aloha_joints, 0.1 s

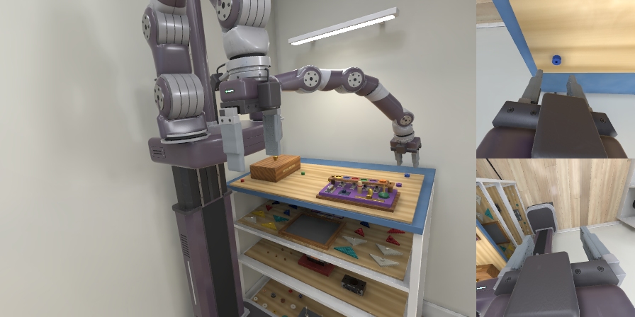R joints 12 -5 28 118 0 39 -12, 332 -245 315, 0 0 -100, 0 -100 0, 94. L joints 45 82 2 49 -21 29 -134, 463 652 71, 10 35 -93, -96 27 0, 50. Torso joints 874. Base. Camera 567 -549 405, -66 72 -23, 75 65 -11
[0.789, 1.427, 0.040, 0.860, -0.371, 0.513, -2.334, 0.53, 0.214, -0.087, 0.489, 2.064, 0.002, 0.677, -0.215, 1.00, 0.874, 0.000, 0.000, 0.000]

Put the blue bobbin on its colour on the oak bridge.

[0.789, 1.449, 0.041, 0.841, -0.392, 0.496, -2.332, 0.53, 0.213, -0.087, 0.489, 2.064, 0.001, 0.677, -0.214, 1.00, 0.874, 0.000, 0.000, 0.000]
